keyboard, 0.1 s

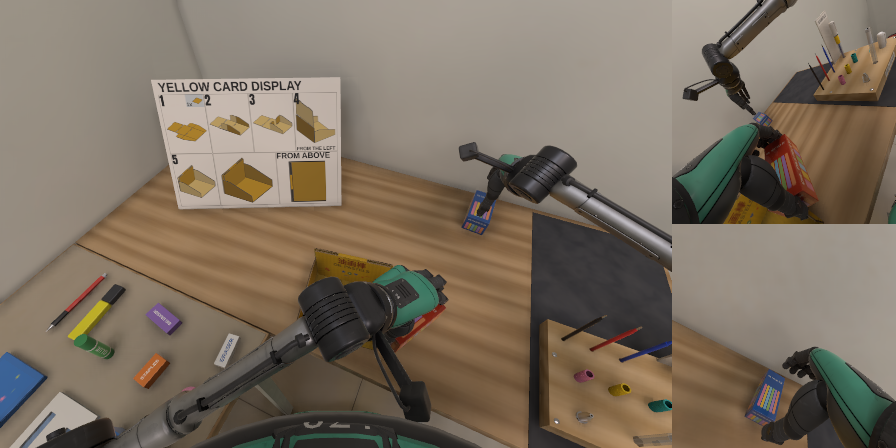R 326 452 452, 0 98 20, 48 -18 86, 85, tips 15 -3 124, 21 97 126, 4 97 125, -13 97 122, -28 98 106. L 120 462 179, 15 98 10, -81 18 -55, 96, tips 15 6 125, 21 -108 123, 4 -106 125, -12 -107 121, -28 -95 107. Base. Head 0 49. Camera 575, 0 78 63, 100 0 0

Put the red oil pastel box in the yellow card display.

L> a11 r2 w6 q7 x13
